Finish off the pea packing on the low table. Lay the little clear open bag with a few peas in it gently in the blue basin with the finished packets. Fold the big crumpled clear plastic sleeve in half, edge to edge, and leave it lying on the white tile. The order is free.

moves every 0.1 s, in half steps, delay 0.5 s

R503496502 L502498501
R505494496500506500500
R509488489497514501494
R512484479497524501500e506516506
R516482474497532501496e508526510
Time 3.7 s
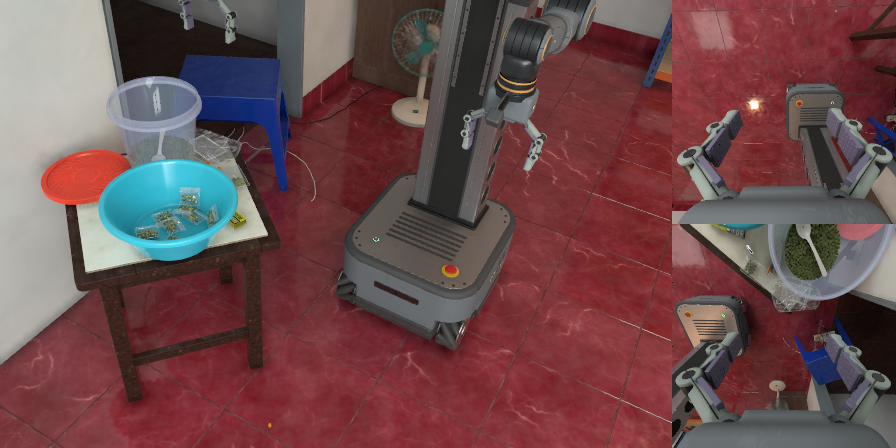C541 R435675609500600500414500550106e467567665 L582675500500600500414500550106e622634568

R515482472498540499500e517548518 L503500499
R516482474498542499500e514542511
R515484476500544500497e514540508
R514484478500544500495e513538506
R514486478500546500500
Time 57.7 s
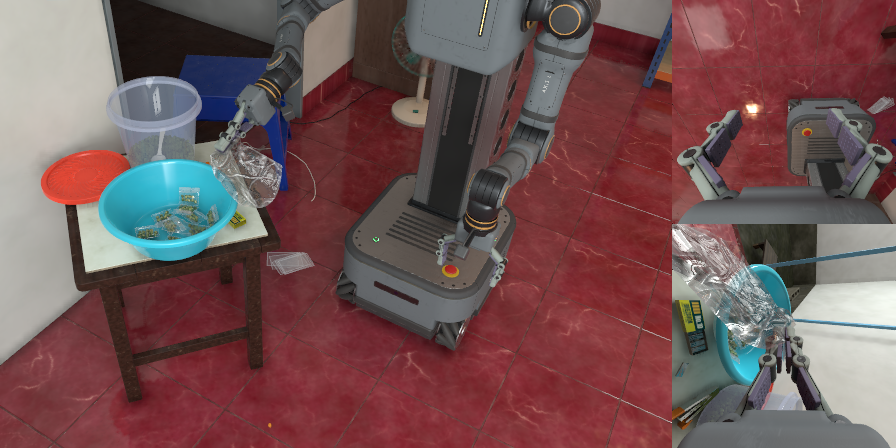C541 R451708546451545425460412473001e486680669 L582750500500600500414500550106e622710568

R553496478503490453500 L465484500512506531500
R555496479503488453500 L461480502514506532496
R555494482505488454500 L462476505516508531500
R557492483504486455500 L464472506516508531497
R558490486504486455500 L465468507516506531500
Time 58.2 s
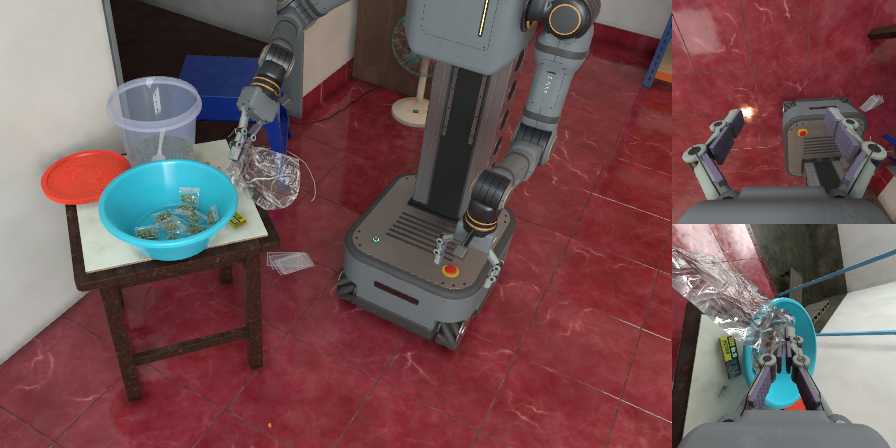C541 R460708539473559424434431470001e485682663 L578749499490599504416490553098e624710566

R559490487504486455500 L467466508516506531496
R560490490505486456500 L469464509518504532500
R562490491508484456500 L470460510518504532497
R561488492508484456500 L472458511519504530500
R561488495508484456500 L474454512519504530497
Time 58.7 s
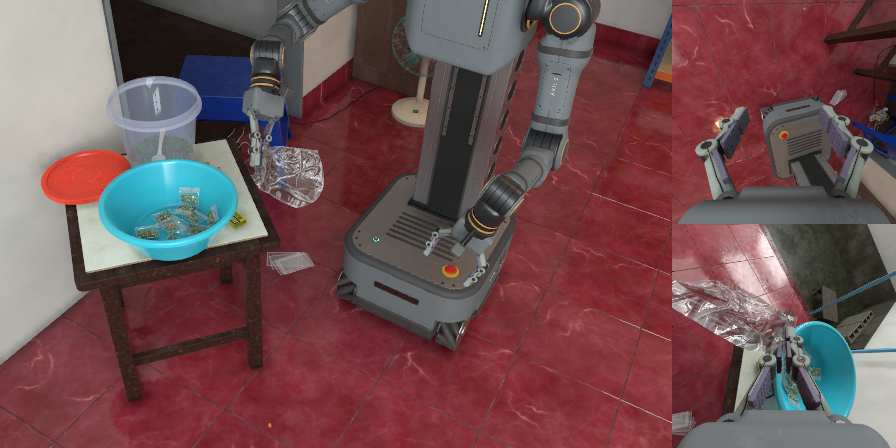C541 R471707535502566424418458462001e484686657 L570745500469594515423466554091e629708559

R560488497507484458500 L475452510520504529500
R562488498507482458500 L478450510520504529497
R561488500507482458500 L480448509522504530500
R563488501510482457500 L483446508522502530497
R561488500510482457500 L485442505522502530500
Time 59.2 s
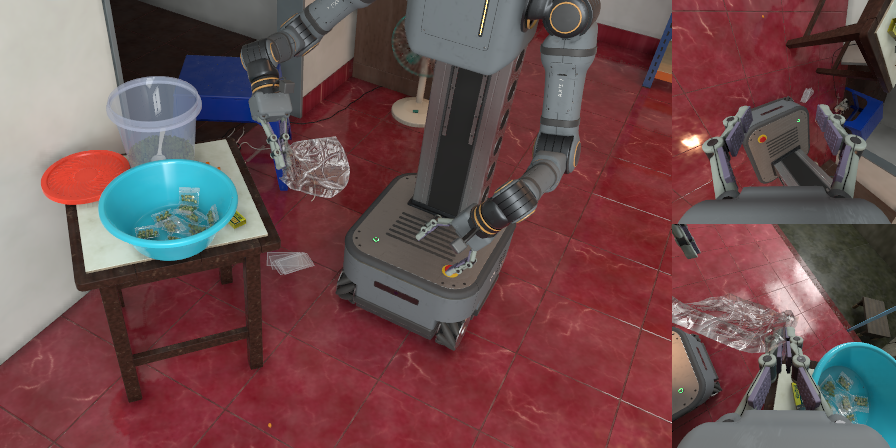C541 R483706533529565429413486452001e487691650 L564737502451583527434445551083e633707555

R561488500510482457500 L488440504523502528497
R560488501509482459500 L489440503523502528500
R562488502511482460500 L491438504523502528500
R562488502511482460500 L495436501523500528497
R560488501511480460500 L496434500523500528495
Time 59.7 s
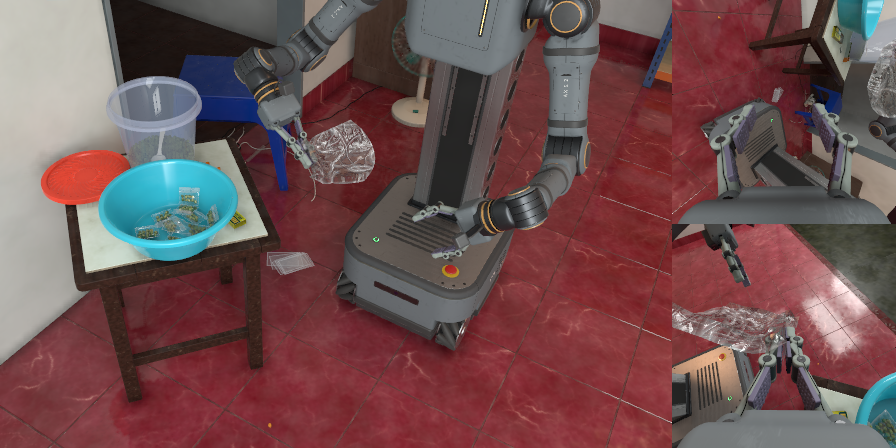C541 R498703533559553440422520441001e492698639 L559725504434563541452423541075e637704549

R560488501512482458500 L498434496524500526500
R560486501512482458500 L500434496524500526497
R558486500512482458500 L502432492524500526500
R558486500511482460500 L506432490524500526500
R557488499511484460500 L507434488524500526500
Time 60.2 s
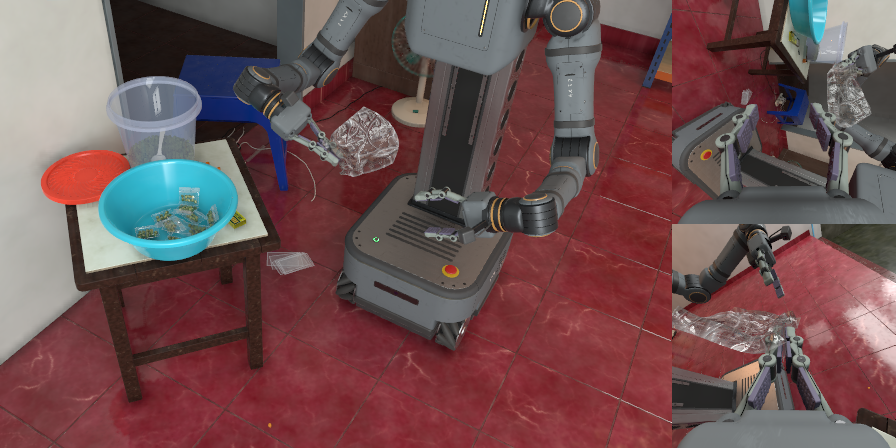C541 R511701533581535453441546434001e500703630 L557712504424541550469409527067e640702545

R555488498511484460500 L509438489522500525496
R548490499509486466500 L509446489520500521500
R538490500508490472500 L508456491516500517500
R523494500506494483500 L506472494510500511500
hold
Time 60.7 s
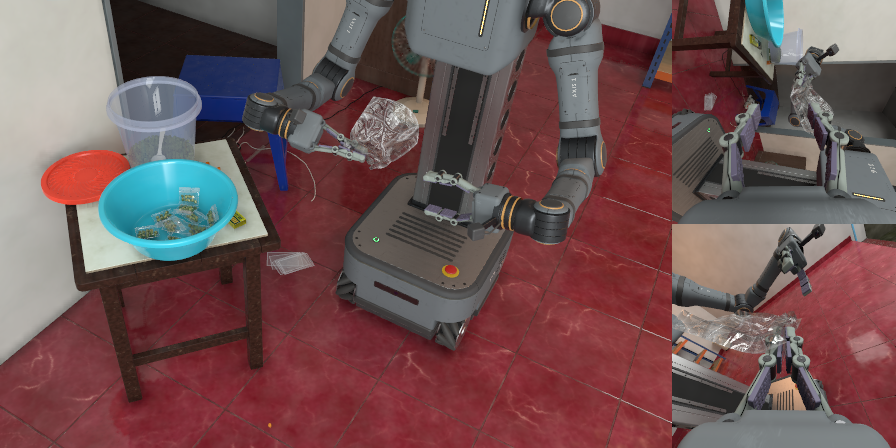C541 R524699533594511467468567433001e510706621 L557697502418515555488401510064e642700541

hold
L499498502
hold
hold
hold
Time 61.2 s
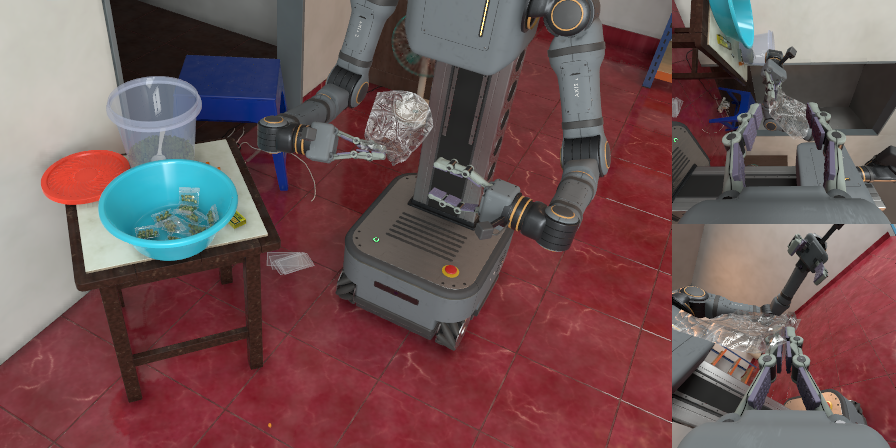C541 R531697532596494474487575435001e517708617 L559689500417500556500400500060e643699540

L501496503
L500496504
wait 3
R499500502 L502498508505498499500
L505500515512496496497
L509502527522494495500
R501498503 L512504533529494492496
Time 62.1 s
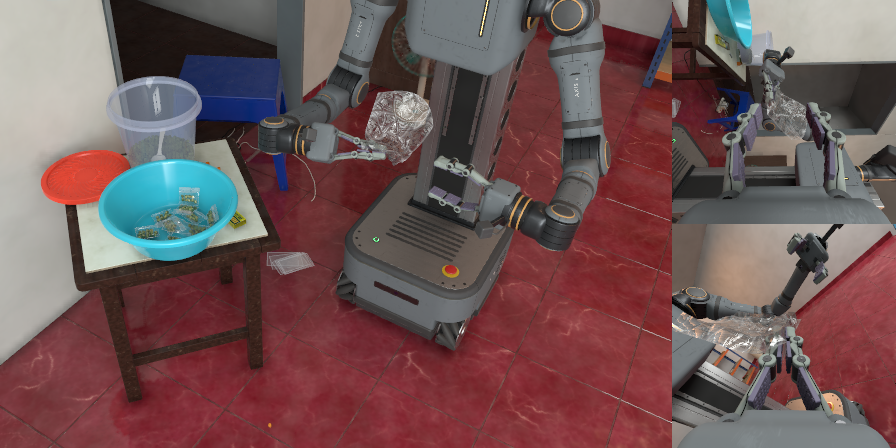C541 R531697532596494474487575435001e517708617 L558689500417500556500400500060e643699540

L514506539535492489500
L514506542538492488500
L515506544540490489500
L515504544540492489496
L513504543540492489500
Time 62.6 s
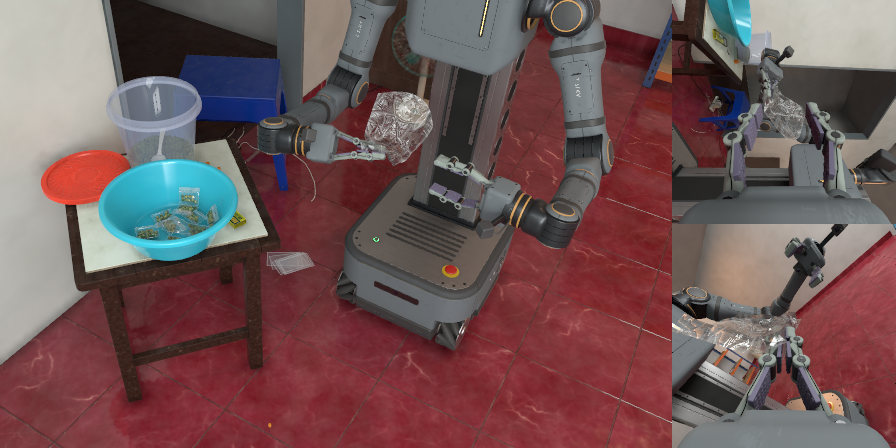C541 R531698532596494474487575435001e517708617 L560689504416497553497401489056e647700544

L514506542540492489500
L514508542540490489500
L516508543538490488497
L516506543538492488500
L514506542540492489500
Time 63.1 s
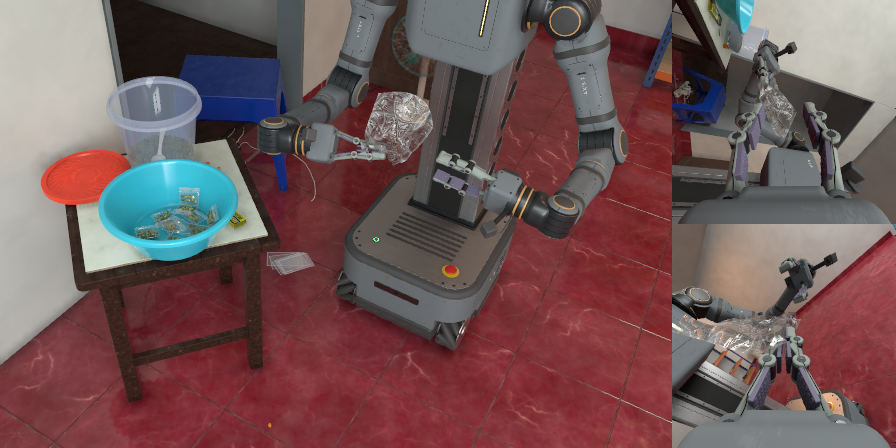C541 R531698533596494474487575435001e517708617 L562691513412490546490409460052e658700554

L514506542540492489500
L509506543538490488497
L490502543532492489500
L465496542526494492500
L444490534
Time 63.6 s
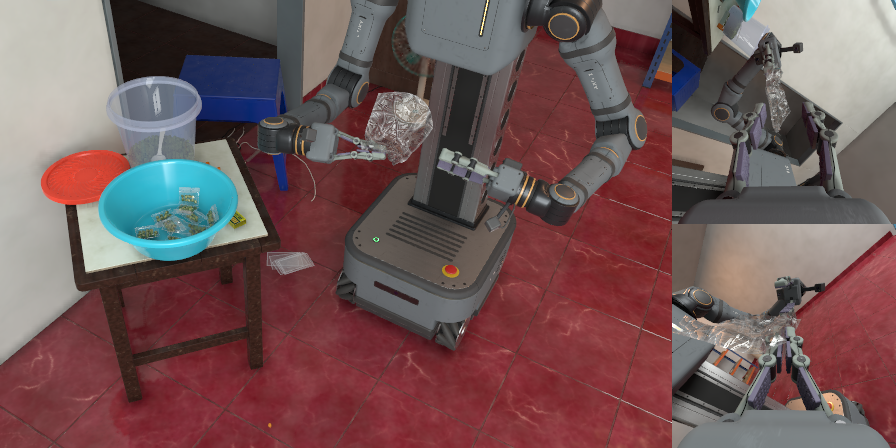C541 R531697533596494474487575435001e517708617 L566693521408486535487426434049e670695563

L434488528
L430486523
L428486522
L428486522
L431488521
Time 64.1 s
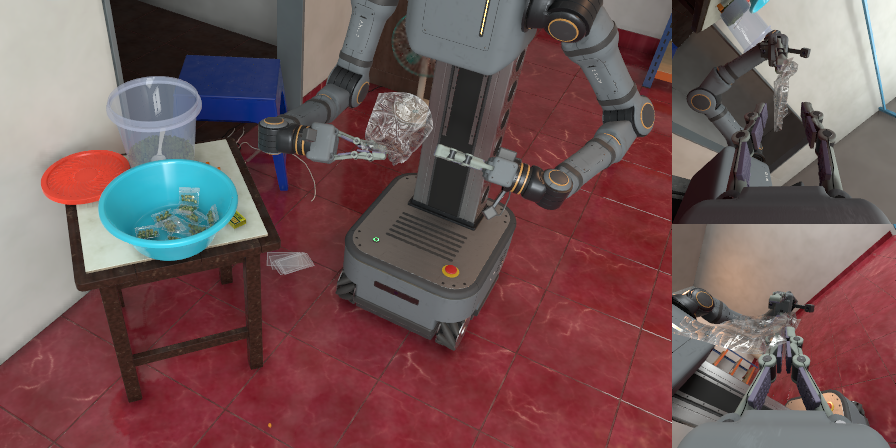C541 R531697533596494474487575435001e517708617 L562693530405484526487444418046e671696574

L443488517
L457490513
L476494509
hold
hold
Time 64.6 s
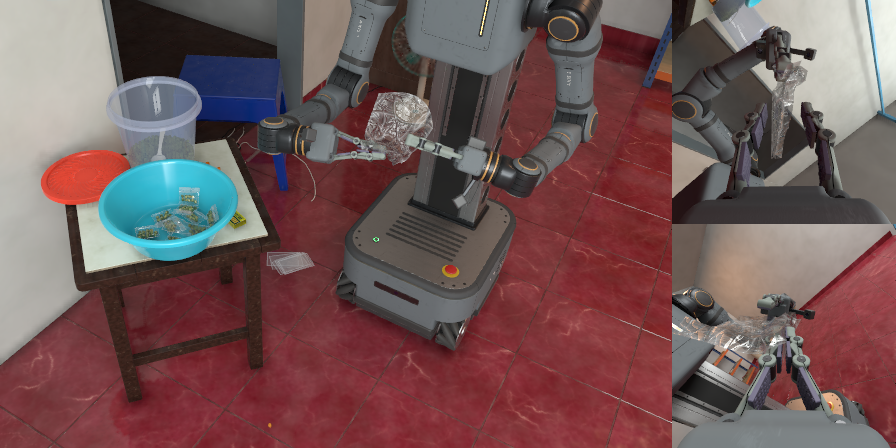C541 R531697533596494474487575435001e517708617 L546691535405484526487444418046e646707587

L500498500
hold
L500498500500500500460
L502498501500500500460
L502498501500500500460
